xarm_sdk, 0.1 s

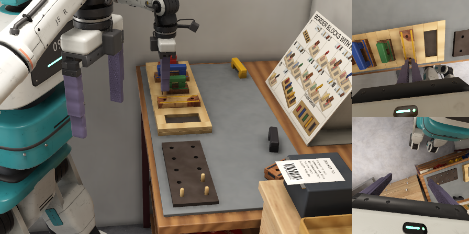R 334 -164 1154, 0 0 -100, 0 100 0, 128. L 225 420 918, 0 0 -100, 48 -88 0, 9. Base. Camera 735 -833 1591, -31 81 -50, 93 36 2
right.set_servo_cartesian([334.1, -164.2, 1153.9, 180.0, 0.0, -180.0])
right.set_gripper_position(850)
left.set_servo_cartesian([224.7, 419.8, 917.9, -179.9, 0.1, 28.6])
left.set_gripper_position(58)
base.move(0.0, 0.0, 0.0)

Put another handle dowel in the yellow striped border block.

right.set_servo_cartesian([334.2, -164.1, 1153.9, 180.0, 0.0, -180.0])
left.set_servo_cartesian([224.7, 419.8, 903.9, -179.9, 0.1, 28.6])
left.set_gripper_position(0)
